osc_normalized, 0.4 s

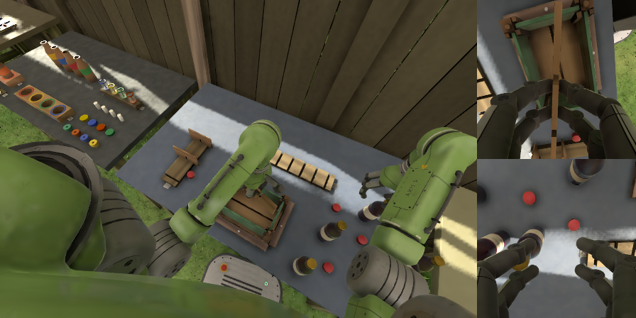R 458 -317 195, -3 1 -100, 20 98 1, 46, tips 19 -31 147, 18 31 147, -18 31 147, -18 -31 147. L 358 60 204, 1 1 -100, -89 46 -1, 0, tips 19 6 146, 18 -9 146, -18 -9 146, -18 6 146. Base. Camera 96 21 803, 49 17 -85, 32 -95 0

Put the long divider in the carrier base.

[0.053, -0.331, 0.020, -0.004, -0.039, -0.001, 0.27, 0.000, 0.000, 0.000, 0.000, 0.000, 0.000, 0.000, 0.000, 0.000, 0.000, 0.000, 0.000, -0.027, -0.023, -0.077, -0.007, 0.002, -0.019, 1.00, 0.000, 0.000, 0.000, 0.000, 0.000, 0.000, 0.000, 0.000, 0.000, 0.000, 0.000, 0.000, 0.000, 0.000, 0.000]
